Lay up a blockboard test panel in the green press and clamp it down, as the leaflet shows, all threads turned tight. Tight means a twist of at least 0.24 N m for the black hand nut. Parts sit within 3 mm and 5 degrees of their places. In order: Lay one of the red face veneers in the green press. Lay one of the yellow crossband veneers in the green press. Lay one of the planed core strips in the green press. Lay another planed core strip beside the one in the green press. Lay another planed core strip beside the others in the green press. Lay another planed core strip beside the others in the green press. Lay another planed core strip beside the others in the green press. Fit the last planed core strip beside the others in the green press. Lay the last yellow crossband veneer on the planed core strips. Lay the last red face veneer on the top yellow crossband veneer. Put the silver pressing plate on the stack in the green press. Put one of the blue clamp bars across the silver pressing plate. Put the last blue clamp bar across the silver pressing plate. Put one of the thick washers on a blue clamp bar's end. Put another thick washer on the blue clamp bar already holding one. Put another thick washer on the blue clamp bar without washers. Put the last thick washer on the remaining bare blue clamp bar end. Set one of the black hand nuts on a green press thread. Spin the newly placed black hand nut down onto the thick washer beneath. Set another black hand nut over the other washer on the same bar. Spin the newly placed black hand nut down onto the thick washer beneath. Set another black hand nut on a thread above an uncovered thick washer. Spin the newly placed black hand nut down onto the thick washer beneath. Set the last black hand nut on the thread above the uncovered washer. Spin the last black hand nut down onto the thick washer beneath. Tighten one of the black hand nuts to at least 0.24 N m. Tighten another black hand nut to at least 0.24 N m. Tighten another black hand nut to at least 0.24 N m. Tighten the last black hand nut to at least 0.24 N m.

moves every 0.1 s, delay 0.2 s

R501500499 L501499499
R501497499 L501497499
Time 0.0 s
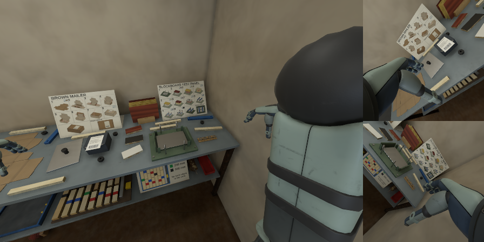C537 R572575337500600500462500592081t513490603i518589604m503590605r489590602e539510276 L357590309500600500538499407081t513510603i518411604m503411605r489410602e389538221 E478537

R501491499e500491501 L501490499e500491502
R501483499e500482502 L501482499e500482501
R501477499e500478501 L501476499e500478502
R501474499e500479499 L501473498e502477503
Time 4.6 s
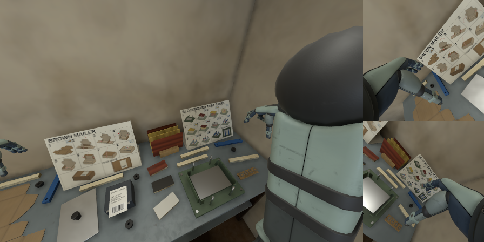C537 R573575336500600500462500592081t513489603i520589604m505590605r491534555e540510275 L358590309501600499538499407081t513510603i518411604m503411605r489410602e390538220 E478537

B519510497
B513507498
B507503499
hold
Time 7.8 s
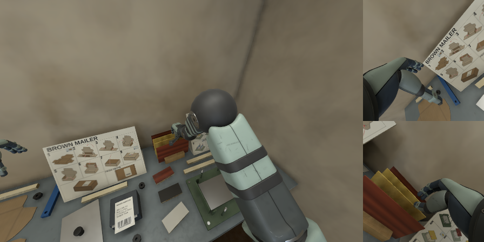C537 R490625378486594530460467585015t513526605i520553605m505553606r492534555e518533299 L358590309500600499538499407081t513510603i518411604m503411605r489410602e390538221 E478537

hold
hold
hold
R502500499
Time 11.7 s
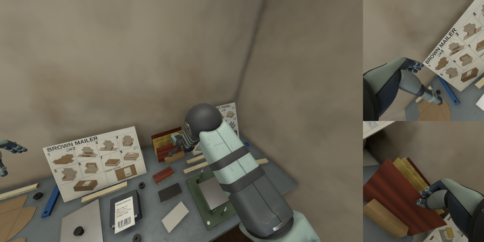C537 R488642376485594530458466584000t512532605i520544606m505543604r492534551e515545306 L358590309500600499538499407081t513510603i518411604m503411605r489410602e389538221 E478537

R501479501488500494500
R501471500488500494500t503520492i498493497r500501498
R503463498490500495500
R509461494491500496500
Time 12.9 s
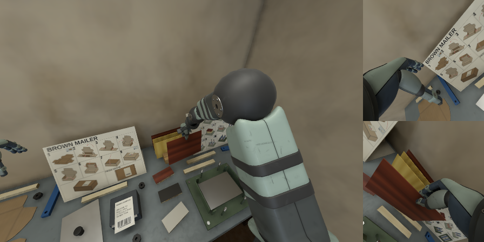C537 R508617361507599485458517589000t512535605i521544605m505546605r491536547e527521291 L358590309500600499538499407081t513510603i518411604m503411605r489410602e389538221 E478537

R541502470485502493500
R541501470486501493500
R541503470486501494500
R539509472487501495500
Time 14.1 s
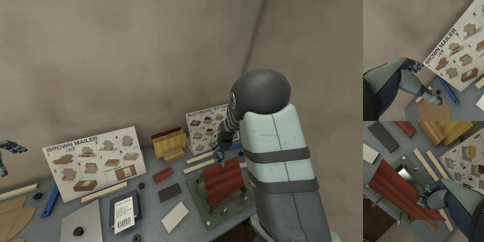C537 R549631330526575439471566569000t512535605i520544605m505546605r491536547e535524297 L358590309500600499538499407081t513510603i518411604m503411605r489410602e389538221 E478537

hold
R501500500t504517493
hold
hold
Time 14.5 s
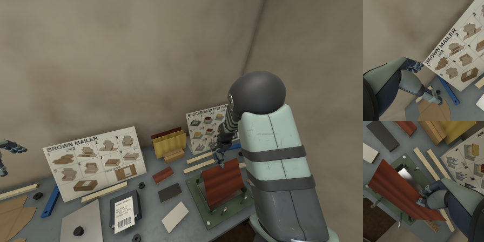C537 R549633330526575439471566569000t512535605i520544605m505546605r491536547e535525298 L358590309500600500538499407081t513510603i518411604m503411605r489410602e389538221 E478537

hold
hold
R500499499
R500499499
hold
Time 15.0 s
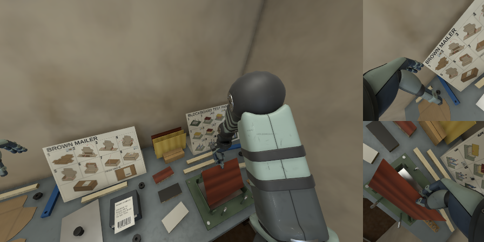C537 R549633330526575439471566569000t513535605i520544605m505546605r491536547e535525298 L358590309500600499538499407081t513510603i518411604m503411605r489410602e389538221 E478537

hold
R501507500496501494500
R501514501493501489500
R500516502494501490500
R500516501496501493500
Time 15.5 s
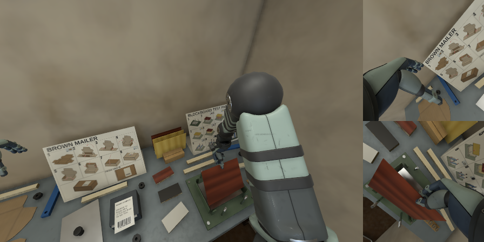C537 R548634330528572437474569567000t513535605i520544605m505546605r491536547e533526300 L357590309500600500538499407081t513510603i518411604m503411605r489410602e389538221 E478537

R501515499
R502514497
R503514498
R502514498
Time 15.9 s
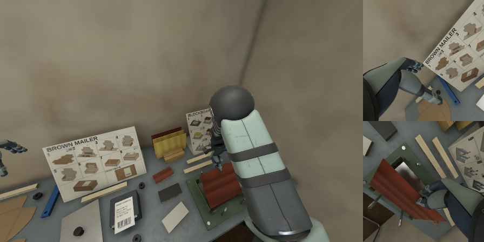C537 R549641330535564432483576563000t513535605i520544605m505546605r491536547e528534304 L358590309500600499538499407081t513510603i518411604m503411605r489410602e389538221 E478537

R501514499
R501514499t503513495i499493498m500496499
R501508499t501505498i500498499m500498499
Rt500499500i499500500m500500499
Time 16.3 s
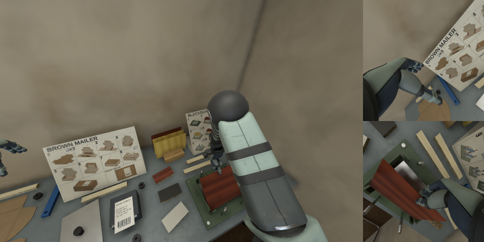C537 R549647330534564432483576563000t513535605i520544605m505546605r491536547e528538308 L357590309500600500538499407081t513510603i518411604m503411605r489410602e389538221 E478537

Ri499501500m500501500
hold
Rt500500499i500501500m500501500
Rt500497500i500503500m500503500
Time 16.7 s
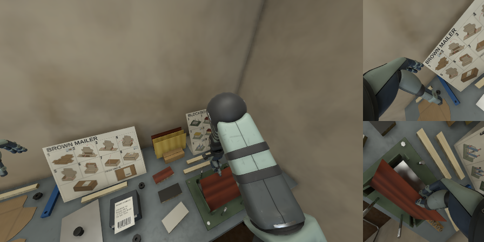C537 R549650330534565432483576563000t513533605i520545606m506547605r491536547e528539308 L358590309500600499538499407081t513510603i518411604m503411605r489410602e389538221 E478537

Rt500492500i500508500m500507500r500499502
R501500499t500493500i500505499m500506500r501498505
Rt500496499m500503500r501498505
R501501500500500501500t500499500m500499500r500499505
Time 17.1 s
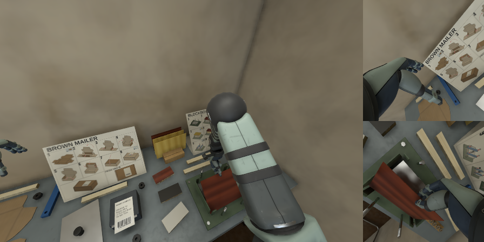C537 R549650330535565432483576563007t512530605i520549606m506550605r491536547e528539308 L358590309500600499538499407081t513510603i518411604m503411605r489410602e389538221 E478537

R499505505502498507500r500500504e507504505
R497511510504497512500r500500503
R497519512503498509500r500500502
R496526512501499504500
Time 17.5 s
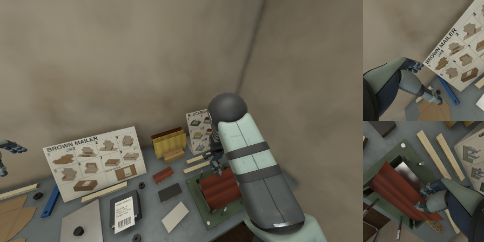C537 R549651331532567433478574564013t513526605i520552605m506553605r492534553e530540309 L358590309500600499538499407081t513510603i518411604m503411605r489410602e389538221 E478537

R496530510
R496529508
R496518508
R496506508
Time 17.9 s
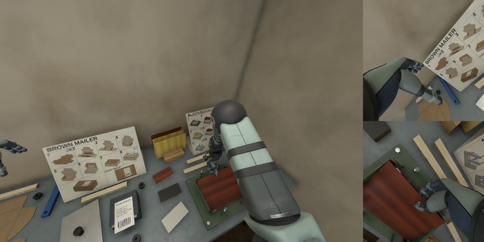C537 R546662336528571435471571565013t513526605i520552605m506552605r492534555e533549315 L357590309500600499538499407081t513510603i518411604m503411605r489410602e389538221 E478537

R497500509
R497500508
R498500505
hold
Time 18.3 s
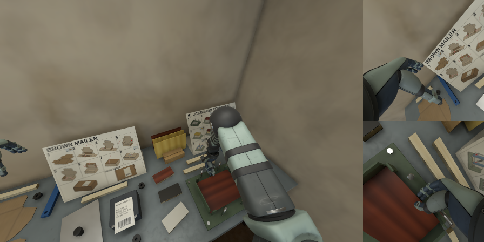C537 R544667340528571435471570565013t513527605i520552605m506552605r492534555e533554317 L358590309500600500538499407081t513510603i518411604m503411605r489410602e389538221 E478537

hold
hold
R501488499
R499476500502500501500t500498500i500502501m500502501
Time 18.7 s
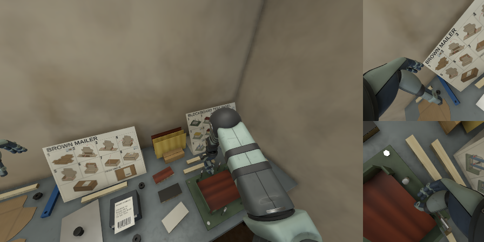C537 R544667342528571435471570565013t513527605i520552605m506552605r492534555e534555317 L358590309500600499538499407081t513510603i518411604m503411605r489410602e389538221 E478537

R490469506507499503500
R480468513511499505500t500499500i500501500m500501500
R471472519514499506500
R467478522516499507500
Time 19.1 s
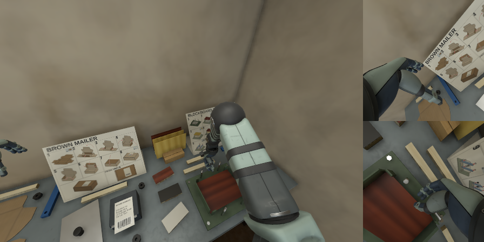C537 R541658343527575439469567568016t512525605i520553606m506553606r492534555e533547314 L358590309500600499538499407081t513510603i518411604m503411605r489410602e389538221 E478537

R467483522516499508500
R469485520516499508500
R471486520517499508500
R471486519517499508500
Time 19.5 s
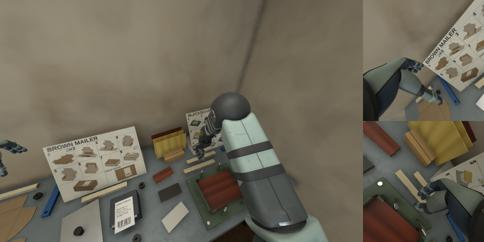C537 R529649353520587456463548579016t512525605i520553605m506553605r492534555e530539309 L358590309500600499538499407081t513510603i518411604m503411605r489410602e389538221 E478537

R471486518517499508500
R471487518517499508500
R471487520517499508500
R470487521517499508500
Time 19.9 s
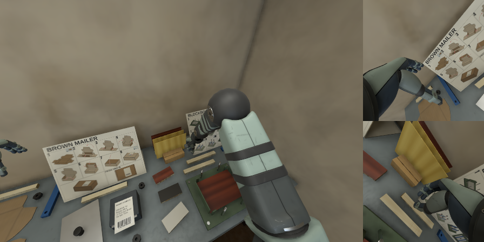C537 R513643363508598483457519588016t512525605i520553605m506553605r492534555e527535306 L358590309500600499538499407081t513510603i518411604m503411605r489410602e389538221 E478537

R469487521516499508500
R467486521516499508500
R467486522516500508500
R468487522514499507500
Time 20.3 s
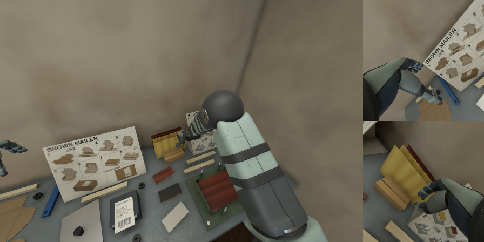C537 R499637374496600508455491589016t512525605i520553605m506553605r492534555e523536304 L358590309500600499538499407081t513510603i518411604m503411605r489410602e389538221 E478537

R476489516509499505500
R486493509505500503500
R494496505503500502500
R498498502
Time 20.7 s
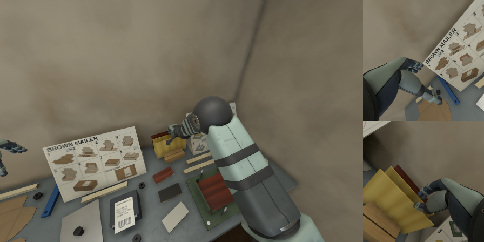C537 R485631383486595527456469585016t512525605i520553605m506553605r492534555e519540305 L358590309500600499538499407081t513510603i518411604m503411605r489410602e389538221 E478537

hold
hold
hold
R504510498501501500500
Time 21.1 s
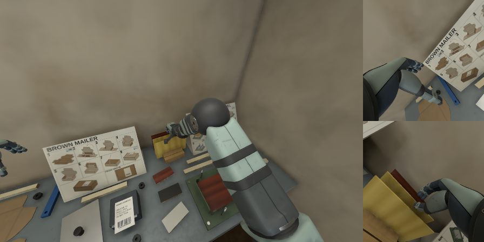C537 R482630385484594530457467584016t512525605i520553605m506553605r492534555e518541305 L358590309500600500538499407081t513510603i518411604m503411605r489410602e389538221 E478537

R507520497
R505520498501501500500
R503517499
R502515499
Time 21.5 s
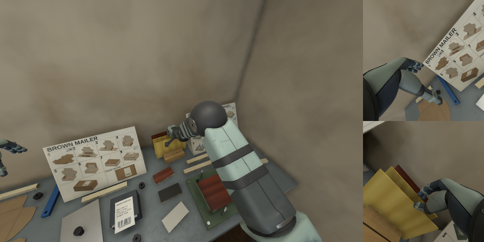C537 R484636385485594531458466584016t512525605i520553605m506553605r492534555e518544307 L358590309500600499538499407081t513510603i518411604m503411605r489410602e389538221 E478537

R502513499
R501508499
R501502499
hold
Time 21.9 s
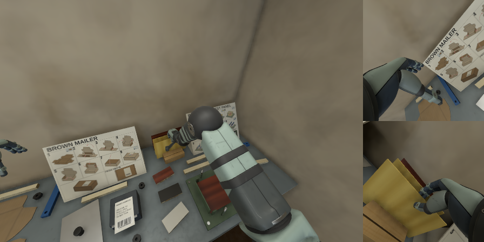C537 R484642384485594531458466584016t512525605i520553605m506553605r492534555e517549309 L358590309500600499538499407081t513510603i518411604m503411605r489410602e389538221 E478537

Rt500503500i500499500m500498500
Rt500506500i500496500m500495500
Rt500506500
Rt500506500i500495500m500495500
Rt500505500i500495500m500495500
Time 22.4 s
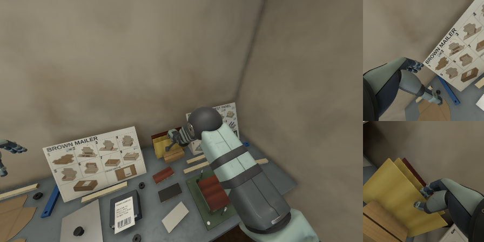C537 R484643384485594531458466584012t512528605i520552605m506551605r492534555e517549309 L358590309500600499538499407081t513510603i518411604m503411605r489410602e389538221 E478537

Rt500506500i500495500m500495500
Rt500501500i500495500
Rt500504498i500499499m499498499
Rt501511496i499496498m499496497r500500499
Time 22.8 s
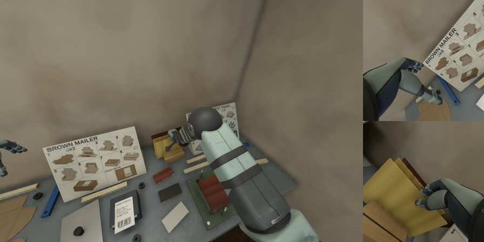C537 R484643384485594531458466584002t513532605i520547605m506547606r492534555e517549309 L358590309500600499538499407081t513510603i518411604m503411605r489410602e389538221 E478537

Rt502517493i498495497m499494496r500500497
Rt502518493i498493497m499492496
hold
Rt502516494m500492496r500500498
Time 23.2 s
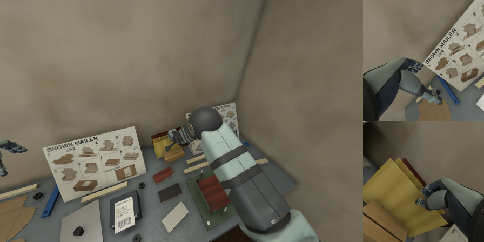C537 R484643384485594531458466584000t512534605i520546605m505546605r492534554e517549309 L358590309500600499538499407081t513510603i518411604m503411605r489410602e389538221 E478537

Rr500500498
R502498500r500500498
hold
Rr500501498
R501499500
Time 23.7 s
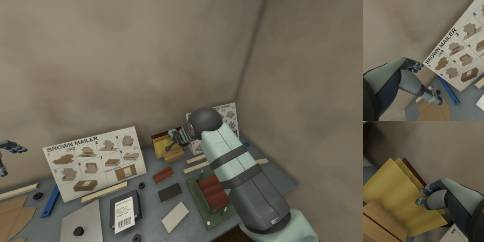C537 R484643384485594531458466584000t512535605i519546605m506546605r492534551e517549309 L358590309500600499538499407081t513510603i518411604m503411605r489410602e389538221 E478537

hold
R501496500498500500500r500501498
R501491500495500498500
R501484501491500495500
R500479500486500493500
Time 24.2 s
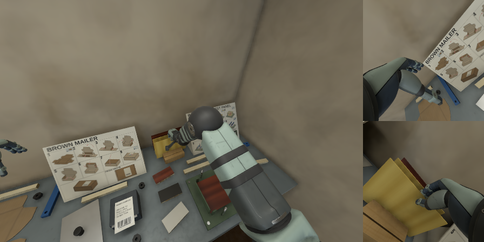C537 R484642385486595529458468585000t512535605i519546605m506546605r492535548e517549309 L358590309500600499538499407081t513510603i518411604m503411605r489410602e389538221 E478537

R501471499486500493500
R502460499489501495500
R504454497491501496500
R508453492491500496500
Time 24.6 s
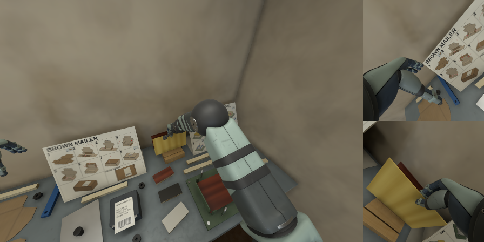C537 R484631385495599511456488589000t513535605i519546605m506545605r492535547e518543306 L358590309500600499538499407081t513510603i518411604m503411605r489410602e389538221 E478537

R515460485491500496500
R523473476491501496500
R530488469490501495500
R534500465488501494500
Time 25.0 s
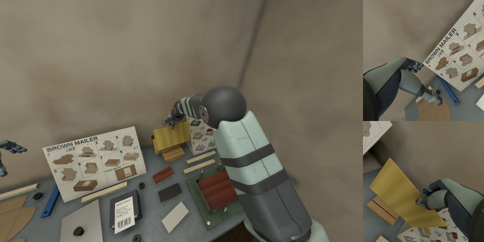C537 R488613380502600497456503590000t513535605i519546605m506545605r492535547e522532300 L358590309500600499538499407081t513510603i518411604m503411605r489410602e389538221 E478537

R536508463487501494500
R536512463487501494500
R536513463486501494500e505494494
R537513463486501494500
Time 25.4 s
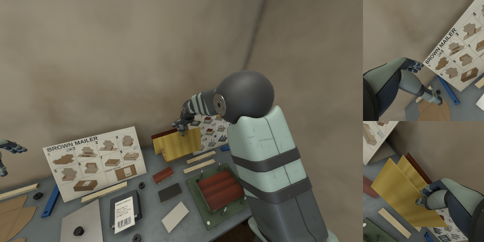C537 R501613366509598482458520589000t513535605i519546605m506545605r492535547e527523294 L358590309500600499538499407081t513510603i518411604m503411605r489410602e389538221 E478537

R538513465486501494500
R540515467486501494500
R542518471487501494500
R544520475488500495500
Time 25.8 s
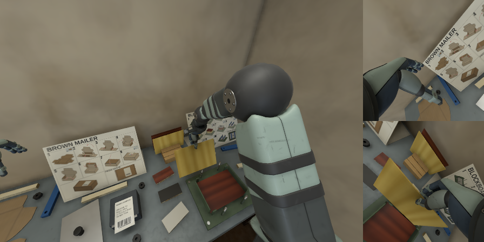C537 R520620347518590459463545582000t513535605i519546605m506545605r492535547e530520291 L358590309500600499538499407081t513510603i518411604m503411605r489410602e389538221 E478537

R544520479489500495500
R542520482491501496500
R535517485493501497500
R524512490495500498500
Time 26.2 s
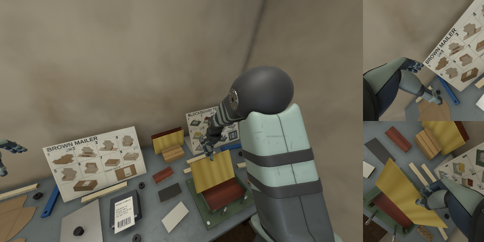C537 R538628336525579444468561573000t513535605i519546605m506545605r492535547e534522294 L358590309500600499538499407081t513510603i518411604m503411605r489410602e389538221 E478537

R514506494
R508503497499500499500
R504501498
hold
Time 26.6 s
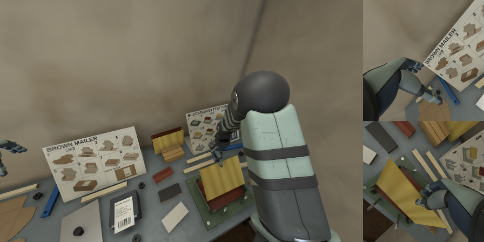C537 R548633332526575440470566569000t513535605i519546605m506545605r492535547e537525299 L357590309500600499538499407081t513510603i518411604m503411605r489410602e389538221 E478537

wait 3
R500500499
Rt500516493r500501500
hold
hold
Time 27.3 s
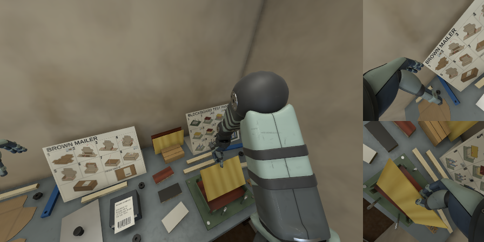C537 R548633332527575439470566569000t513535605i519546605m506545605r492535547e537525299 L358590309500600499538499407081t513510603i518411604m503411605r489410602e389538221 E478537

R501506497493499499500
R501512495487498498500
R502515496488497498500
R502515497491498499500
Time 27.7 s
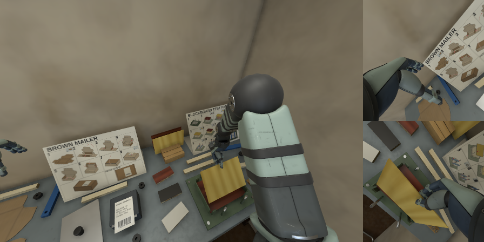C537 R548635332528570434470571563000t512534605i519546605m506545605r492536547e537526301 L358590309500600500538499407081t513510603i518411604m503411605r489410602e389538221 E478537

R501514497495499499500
R501514498
R501514498
R501514498
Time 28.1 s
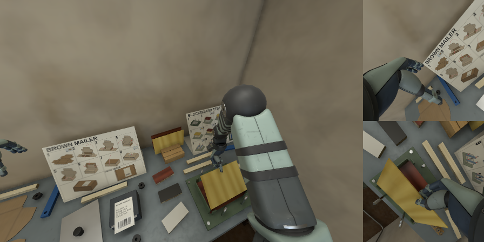C537 R549641330532561428470579554000t512534605i519545605m506545605r492536547e536534307 L358590309500600499538499407081t513510603i518411604m503411605r489410602e389538221 E478537

R501514498
R502514498t501512495i499495498m499495498
R502508499t500504499i500498500m500498500
R501502499t500499500i500501500m500501500
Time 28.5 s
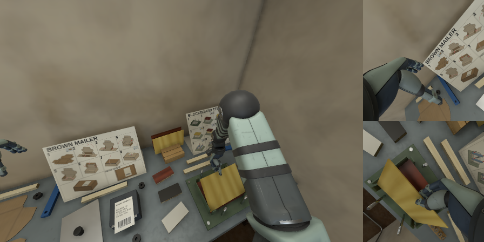C537 R549648329532561428470579554000t512534605i519545605m506545605r492536547e536538310 L358590309500600499538499407081t513510603i518411604m503411605r489410602e389538221 E478537

hold
Ri500501500
Rt500500499i500501500m500501500
Rt500497500i500503500m500503500
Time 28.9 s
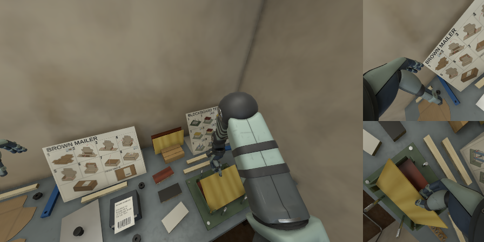C537 R549649329531562428470579554002t512532605i520547605m506546605r492536547e536540311 L358590309500600499538499407081t513510603i518411604m503411605r489410602e389538221 E478537

Rt500494500i500505500m500506500r500499502
Ri500505500r500499504
Rm500503500r500499504
R501501500501500501500t501499500r500499505
R499505505507502501500i500501500r500499504
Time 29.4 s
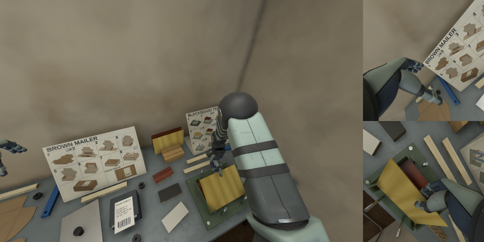C537 R549649329532562428470579554011t512528605i520552605m506551605r492535549e536540311 L358590309500600499538499407081t513510603i518411604m503411605r489410602e389538221 E478537

R497511511512503502500m500499500r500499503
R496518513510502502500r500499502
R496525512i500499500
R496530511i500498500r500500501
